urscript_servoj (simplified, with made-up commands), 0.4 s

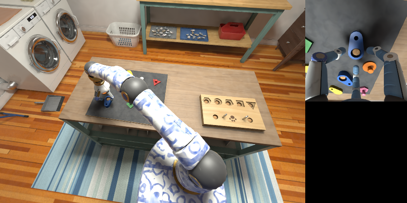R joints -49 72 12 42 -12 67 -6, 445 516 56, 0 1 -100, 45 90 1, 60, tips 0 -38 147, 33 19 147, -33 19 147. Torso joints 543. Base. Camera 8 160 777, 52 6 -85, 12 -99 0
servoj([-0.8518, 1.2495, 0.2170, 0.7364, -0.2181, 1.1630, -0.1018])
rq_move(148)
set_thumb([0.000, -0.038, 0.147])
set_index([0.033, 0.019, 0.147])
set_middle([-0.033, 0.019, 0.147])
set_torso([0.543])
set_base([0.000, 0.000, 0.0000])

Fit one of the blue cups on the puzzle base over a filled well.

servoj([-0.8550, 1.2908, 0.2145, 0.7181, -0.2207, 1.1390, -0.1049])
rq_move(147)
set_thumb([0.000, -0.037, 0.147])
set_index([0.032, 0.019, 0.147])
